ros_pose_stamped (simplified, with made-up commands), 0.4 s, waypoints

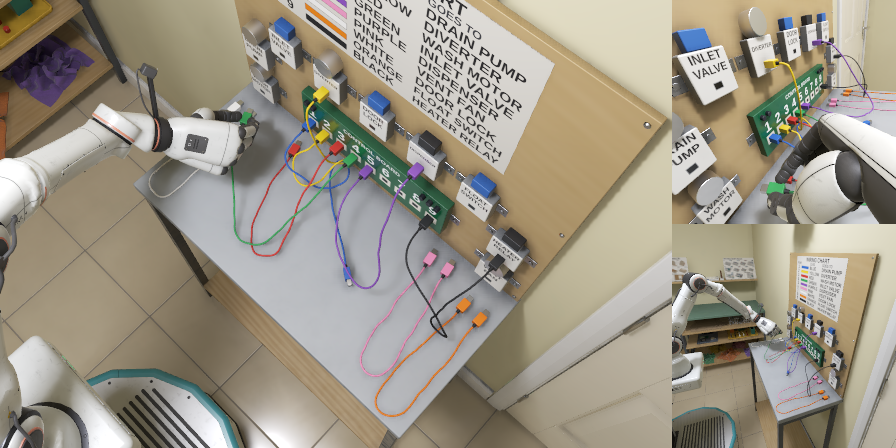R 757 204 130, 67 22 -70, 31 -95 -1, 3, tips 22 48 176, 23 81 177, 10 64 89, -14 60 80, -31 59 72. Base. Camera 362 -459 1368, 27 27 -92, 69 -72 -1
pose: {position: {x: 0.7573, y: 0.2037, z: 0.1297}, orientation: {x: -0.912, y: -0.141, z: -0.379, w: 0.065}}
gripper: {position: 0.0033}
thumb: {thumb_x: 0.0218, thumb_y: 0.0480, thumb_z: 0.1761}
index: {index_x: 0.0232, index_y: 0.0814, index_z: 0.1774}
middle: {middle_x: 0.0095, middle_y: 0.0638, middle_z: 0.0894}
ring: {ring_x: -0.0140, ring_y: 0.0600, ring_z: 0.0797}
little: {little_x: -0.0310, little_y: 0.0594, little_z: 0.0722}
base: {forward: 0.0000, left: 0.0000, turn_left: 0.000}

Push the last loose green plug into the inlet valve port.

pose: {position: {x: 0.7683, y: 0.1905, z: 0.2255}, orientation: {x: -0.926, y: -0.034, z: -0.377, w: 0.016}}
gripper: {position: 0.0000}
thumb: {thumb_x: 0.0237, thumb_y: 0.0646, thumb_z: 0.1711}
index: {index_x: 0.0256, index_y: 0.0658, index_z: 0.1717}
middle: {middle_x: 0.0094, middle_y: 0.0634, middle_z: 0.0896}
ring: {ring_x: -0.0141, ring_y: 0.0602, ring_z: 0.0797}
little: {little_x: -0.0306, little_y: 0.0595, little_z: 0.0722}
